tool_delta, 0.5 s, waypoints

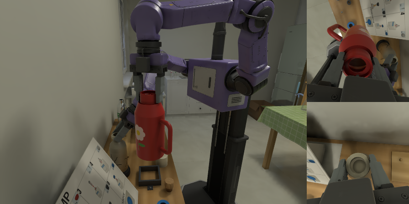R -162 361 636, -61 77 -22, -34 0 94, 45. L -13 134 462, 0 100 0, -92 0 39, 53. Base. Camera 564, 0 31 95, 100 1 0

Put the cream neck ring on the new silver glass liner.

R513568458487500515497 L500500499500500500490 B500500500
